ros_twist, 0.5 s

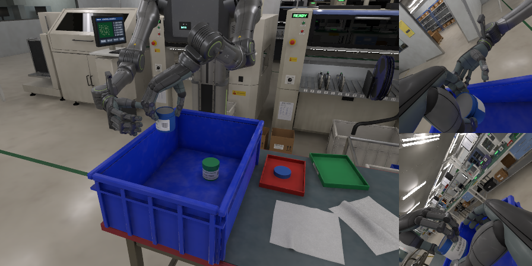R 832 97 1080, -13 99 -6, 99 13 -4, 81, tips 18 6 148, 25 105 149, 5 105 149, -15 105 145, -32 105 130. L 823 174 1094, -2 -4 -100, -45 89 -2, 54, tips 18 -23 148, 26 -94 149, 5 -95 149, -15 -87 145, -33 -90 130. Camera 1494 543 1402, -83 -32 -45, -36 93 0

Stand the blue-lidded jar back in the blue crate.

right_twist: {linear: {x: 0.002, y: -0.014, z: 0.002}, angular: {x: 0.00, y: 0.00, z: 0.00}}
right_gripper: {position: 0.081}
right_thumb: {thumb_x: 0.000, thumb_y: 0.000, thumb_z: 0.000}
right_index: {index_x: 0.000, index_y: 0.000, index_z: 0.000}
right_middle: {middle_x: 0.000, middle_y: 0.000, middle_z: 0.000}
right_ring: {ring_x: 0.000, ring_y: 0.000, ring_z: 0.000}
right_little: {little_x: 0.000, little_y: 0.000, little_z: 0.000}
left_twist: {linear: {x: 0.046, y: 0.101, z: -0.190}, angular: {x: 0.09, y: 0.05, z: 1.10}}
left_gripper: {position: 0.039}
left_thumb: {thumb_x: 0.000, thumb_y: 0.000, thumb_z: 0.000}
left_index: {index_x: 0.000, index_y: 0.000, index_z: 0.000}
left_middle: {middle_x: 0.000, middle_y: 0.000, middle_z: 0.000}
left_ring: {ring_x: 0.000, ring_y: 0.000, ring_z: 0.000}
left_little: {little_x: 0.000, little_y: 0.000, little_z: 0.000}
